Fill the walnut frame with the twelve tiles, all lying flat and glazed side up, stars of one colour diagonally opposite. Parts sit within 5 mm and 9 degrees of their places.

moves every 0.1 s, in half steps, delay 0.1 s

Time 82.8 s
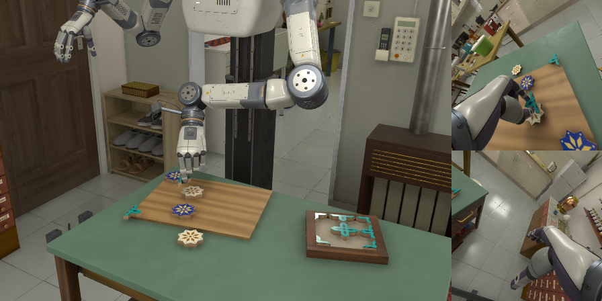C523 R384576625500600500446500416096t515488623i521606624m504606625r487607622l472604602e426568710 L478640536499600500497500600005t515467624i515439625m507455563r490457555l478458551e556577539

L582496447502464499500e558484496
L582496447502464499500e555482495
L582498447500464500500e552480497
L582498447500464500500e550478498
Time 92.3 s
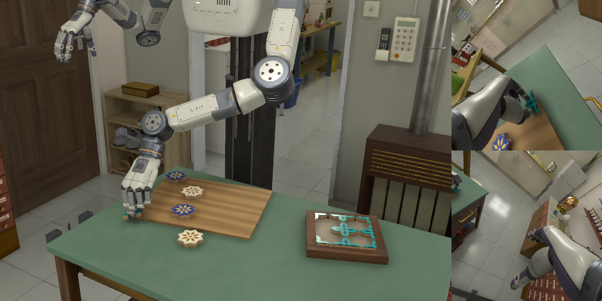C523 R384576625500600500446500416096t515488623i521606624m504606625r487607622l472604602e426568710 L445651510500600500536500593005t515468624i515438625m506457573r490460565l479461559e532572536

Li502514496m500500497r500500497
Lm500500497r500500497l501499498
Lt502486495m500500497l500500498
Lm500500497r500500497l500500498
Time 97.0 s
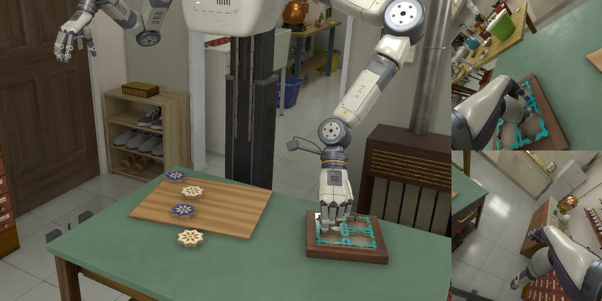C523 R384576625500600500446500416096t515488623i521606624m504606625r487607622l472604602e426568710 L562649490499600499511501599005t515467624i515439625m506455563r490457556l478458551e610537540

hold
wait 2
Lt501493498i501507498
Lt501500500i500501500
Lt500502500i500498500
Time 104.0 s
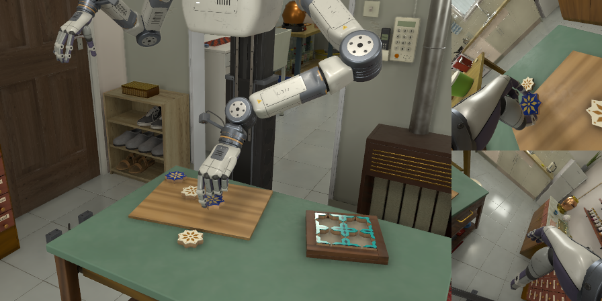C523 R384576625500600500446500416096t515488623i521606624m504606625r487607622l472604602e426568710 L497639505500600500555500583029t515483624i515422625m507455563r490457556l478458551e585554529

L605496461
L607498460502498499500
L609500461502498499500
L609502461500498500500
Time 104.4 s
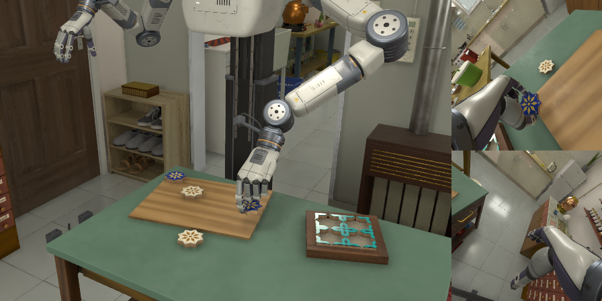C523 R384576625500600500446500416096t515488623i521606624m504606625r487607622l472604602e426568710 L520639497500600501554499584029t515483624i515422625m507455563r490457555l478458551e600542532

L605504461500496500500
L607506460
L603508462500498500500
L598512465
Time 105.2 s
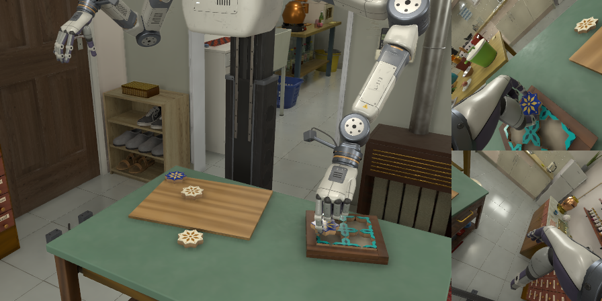C523 R384576625500600500446500416096t515488623i521606624m504606625r487607622l472604602e426568710 L562643482500600501551499586029t515483624i515422625m507455563r490457555l478458551e611531539

hold
hold
hold
hold
hold
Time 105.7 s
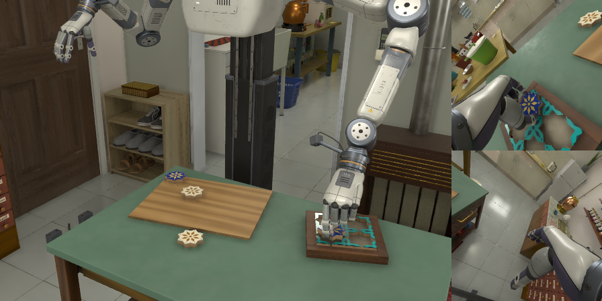C523 R384576625500600500446500416096t515488623i521606624m504606625r487607622l472604602e426568710 L564645481500600501550499586029t515483624i515422625m507455563r490457555l478458551e611532539

hold
L498504501500502500500t502482497
L498508501
L498508501
L500504500503500501500
L500504500
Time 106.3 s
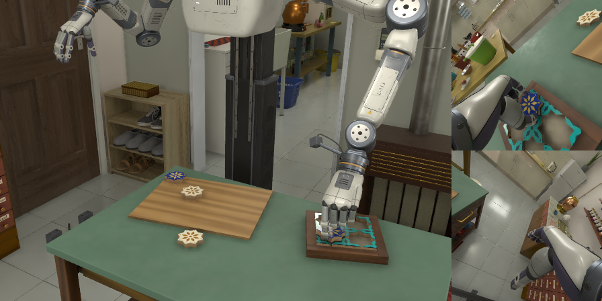C523 R384576625500600500446500416096t515488623i521606624m504606625r487607622l472604602e426568710 L564646481500600501551499586029t516483624i515422625m507455563r490457555l478458551e611534539

L500504500500500500500
hold
hold
hold
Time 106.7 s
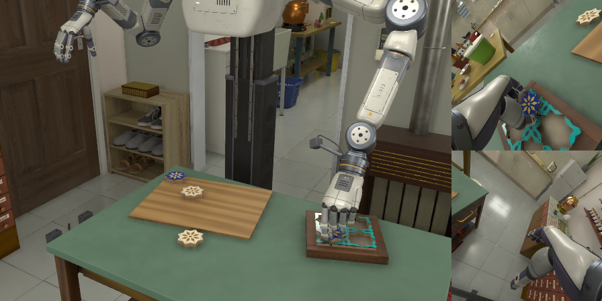C523 R384576625500600500446500416096t515488623i521606624m504606625r487607622l472604602e426568710 L564647481500600502551499586029t516483624i515422625m507455563r490457555l478458551e610534539

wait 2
Lt501491499i501509499
L500498500t500501500i500501500
Lt500502500i500498500
Lt500504500i500496500
Lt500506500i500494500m500501503r500501502l500501501
Lt500505500i500497500m500501507r500504504l501503503
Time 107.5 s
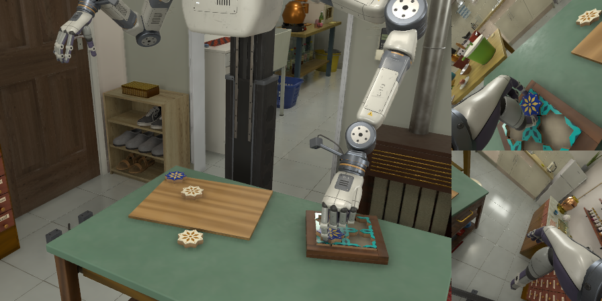C523 R384576625500600500446500416096t515488623i521606624m504606625r487607622l472604602e426568710 L564646481500600502551499586033t516485624i515420625m507455563r490457555l478458551e610534539

Lm500502507r500501505l500501504
Lm500500506r500501503l500501503
Lm500500505r500500506l501501505
hold
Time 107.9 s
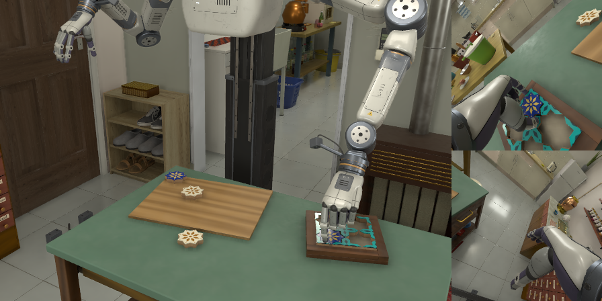C523 R384576625500600500446500416096t515488623i521606624m504606625r487607622l472604602e426568710 L564646481500600502551499586039t516490624i515416625m507457571r490459560l478460555e610534539

Lr500500504l501500504
Lt499499500r500500502
hold
L498492501t500511500i500488500
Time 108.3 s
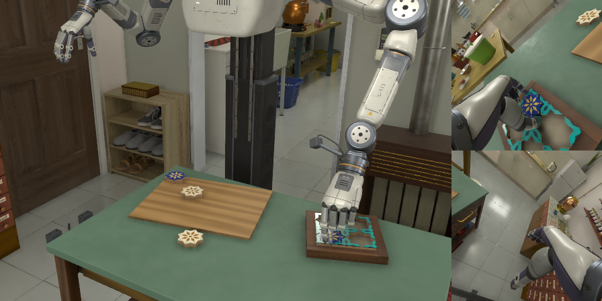C523 R384576625500600500446500416096t515488623i521606624m504606625r487607622l472604602e426568710 L564646481500600502551499586039t515490624i515416625m507456574r490459566l479461559e610534539

L496476500500502500500
L477468500500508500500
L450470502500518500500i500498500
L419478504500528500500
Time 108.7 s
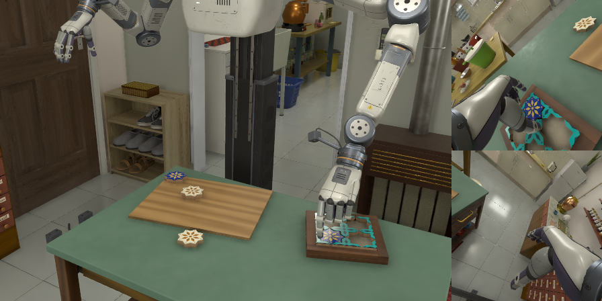C523 R384576625500600500446500416096t515488623i521606624m504606625r487607622l472604602e426568710 L558641481500600501557499582055t515501624i515405625m507456574r490460566l479461560e610529537

L400486504500534500500
L389492505498538501500e442496446
L387494506498538501500e433488442
L387498506500538500500e419488439
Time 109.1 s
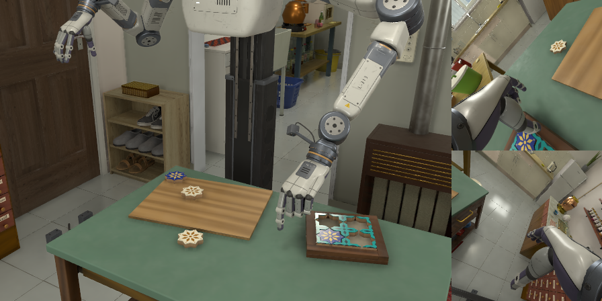C523 R384576625500600500446500416096t515488623i521606624m504606625r487607622l472604602e426568710 L539639482500600501574500567056t515501624i515405626m507456574r490460566l479461560e603529530

L389502505500538500500
L390504502500538500500
L391506504500538500500
L391510504500538500500
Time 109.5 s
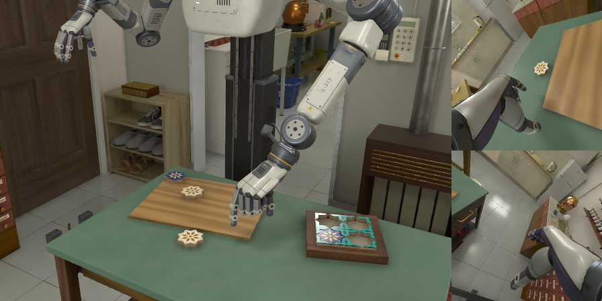C523 R384576625500600500446500416096t515488623i521606624m504606625r487607622l472604602e426568710 L515639483500600500590500543056t515501624i515405626m507456574r490460566l479461560e584527517

L390514507500538500500
L396516506500536500500
L405518505498532501500
L423522504498524501500
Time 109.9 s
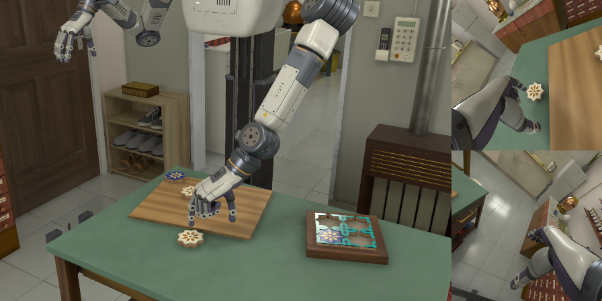C523 R384576625500600500446500416096t515488623i521606624m504606625r487607622l472604602e426568710 L489643484500600500599500514056t515501624i515405626m507456574r490460566l479461560e552527509

L447526506500518500500e447534508
L472520503500510500500
L491510501
hold
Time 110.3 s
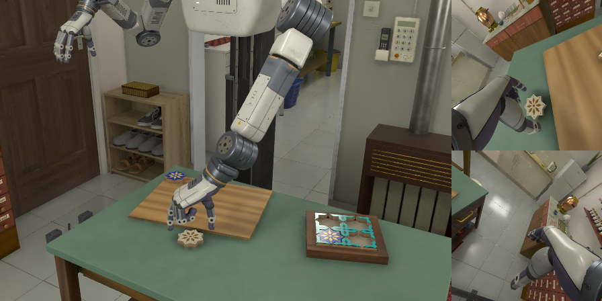C523 R384576625500600500446500416096t515488623i521606624m504606625r487607622l472604602e426568710 L482647484500600500600500505056t515501624i515405626m507456574r490460566l479461560e544532511

hold
hold
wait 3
L500516500t500488500i500512500
L500530500501502502500e499534510
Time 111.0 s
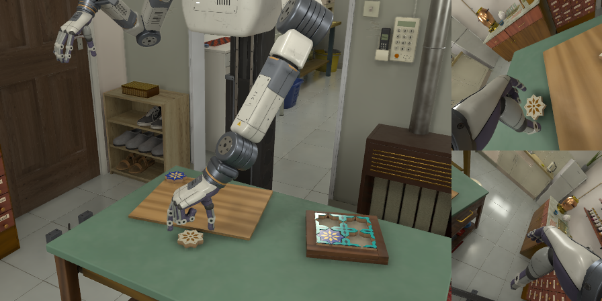C523 R384576625500600500446500416096t515488623i521606624m504606625r487607622l472604602e426568710 L482647484500600500600500506055t515501624i515405626m507456574r490460566l479461560e544534511

L500530500t500489500i500511500e502536511
L502522499500500500500t500490500i500511500e500528507
L500512500t499500500i500501500e500514504
Lt500496499i500505499m500500499r500500499l500500499
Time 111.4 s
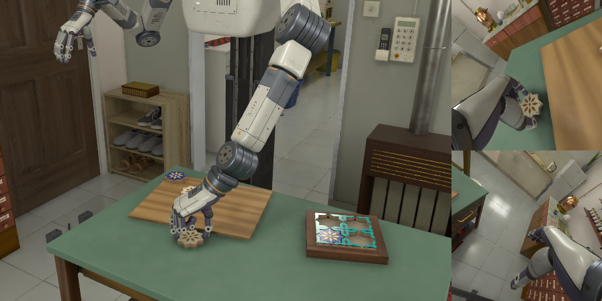C523 R384576625500600500446500416096t515488623i521606624m504606625r487607622l472604602e426568710 L482653485500600500600500505035t515488625i515420626m507456574r490460566l479461560e544539513

Lt501489498i501511498m500500497r500500497l500500497
Lt501482497i501518497
Lm500500497r500500497l501500497
Lt501483498i502518497m500500497r500500497l501499498
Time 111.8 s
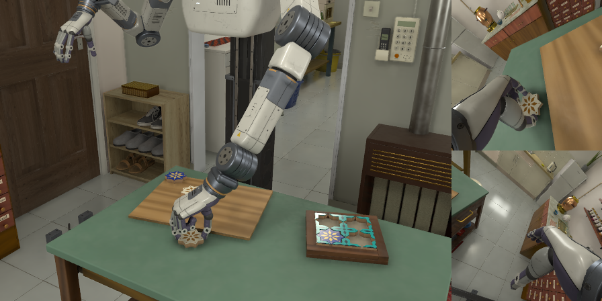C523 R384576625500600500446500416096t515488623i521606624m504606625r487607622l472604602e426569710 L482653485500600500600500505030t515484624i515423625m507456571r490460563l479461557e544540513

Lm500500497l501499498
Lt501482497m500500497r500500497l500500498
Lm500500497l500500498
Lm500500497r500499497l500500498
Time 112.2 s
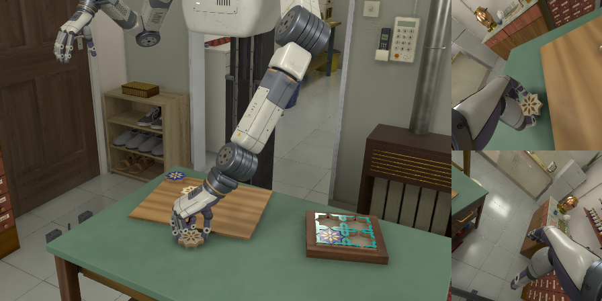C523 R384576625500600500446500416096t515488623i521606624m504606625r487607622l472604602e425569710 L482653485500600500600500505030t515484624i516424625m507456568r490460560l479460555e544540513

hold
Lm500499497r500499498l500499498
L500498500
L500484500
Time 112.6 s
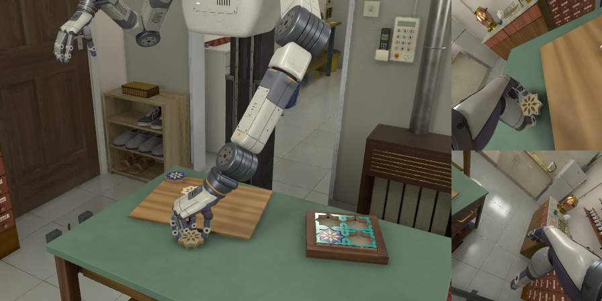C523 R384576625500600500446500416096t515488623i521606624m504606625r487607622l472604602e425569710 L482653485500600500600500505030t515484624i516424625m507456564r490459557l478459552e544540513

L503466501t500482497r499499499l500499499e520470491
L514450501500498500500e533458485
L533446504
L563456509500496500500
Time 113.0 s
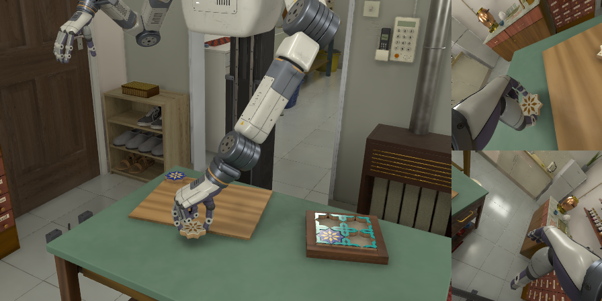C523 R384576625500600500446500416096t515488623i521606624m504606625r487607622l472604602e426568710 L484645485500600500600500506030t514484624i516423625m507455563r490458556l478458551e548534511

L590470514502494499500
L602482516503494501500
L604488515500494500500
L607494516500492500500
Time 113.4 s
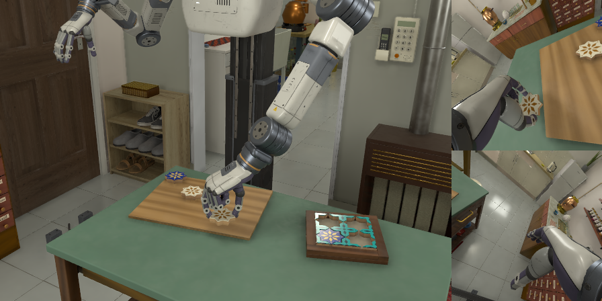C523 R384576625500600500446500416096t515488623i521606624m504606625r487607622l472604602e426568710 L503639488500600500600500510030t514484624i516423625m507455563r490458556l478458551e566526511

L602496516500492500500
L604498515502494499500
L605500517502494499500t502483497r500499500
L604504515500492500500e581502547
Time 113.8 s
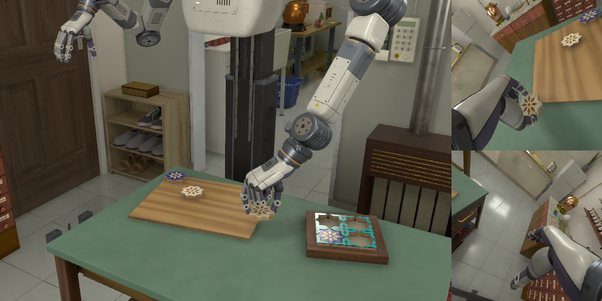C523 R384576625500600500446500416096t515488623i521606624m504606625r487607622l472604602e426568710 L526638491500600500599500515030t514484624i516423625m507455563r490458556l478458551e585523517

L604506515500492500500e581508554
L607506516500494500500e570504551
L604508515500494500500e552500541
L594512514500494500500e538500533
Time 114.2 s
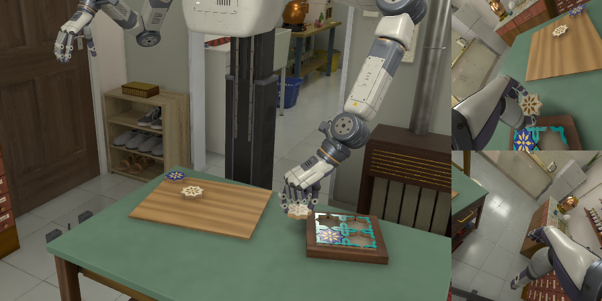C523 R384576625500600500446500416096t515488623i521606624m504606625r487607622l472604602e426568710 L549640495500600500598500521030t515484624i516423625m507455563r490457556l478458551e602524528

L582516512502494499500e528504528
L562520510e514506515
L541520506500498500500e503508505
L519514500e502512503
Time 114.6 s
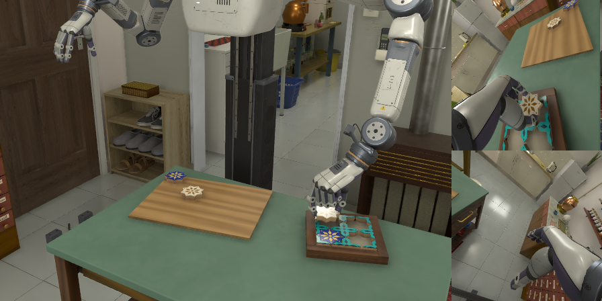C523 R384576625500600500446500416096t515488623i521606624m504606625r487607622l472604602e426568710 L565643497500600500597500524030t515484624i516423625m507455563r490457556l478458551e608524534

Le501504502
hold
hold
L499500503
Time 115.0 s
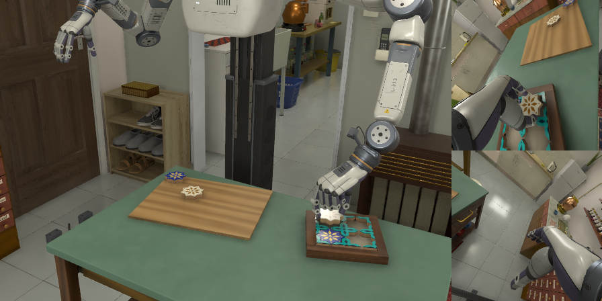C523 R384576625500600500446500416096t515488623i521606624m504606625r487607622l472604602e426568710 L566644497500600500597500524030t515484624i516423625m507455563r490457556l478458551e608525534

hold
hold
L501504502500498500500
L499508503
L499508503500498500500
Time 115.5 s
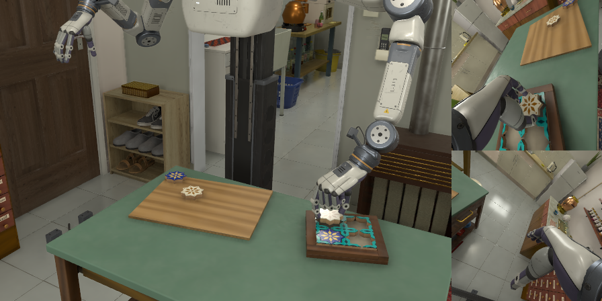C523 R384576625500600500446500416096t515488623i521606624m504606625r487607622l472604602e426568710 L566645497500600500597500525030t515484624i516423625m507455563r490457556l478458551e608525534

L500504500
L500504500
L499504498
hold
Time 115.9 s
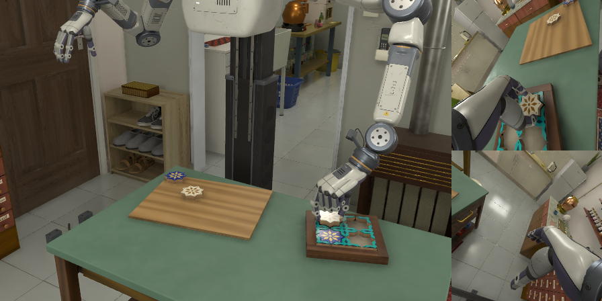C523 R384576625500600500446500416096t515488623i521606624m504606625r487607622l472604602e426568710 L566646498500600500597500526030t515484624i516423625m507455563r490457556l478458551e608526534

hold
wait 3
Lt501491499i500509499
Lt500499500i500501500
Lt500502500i500498500
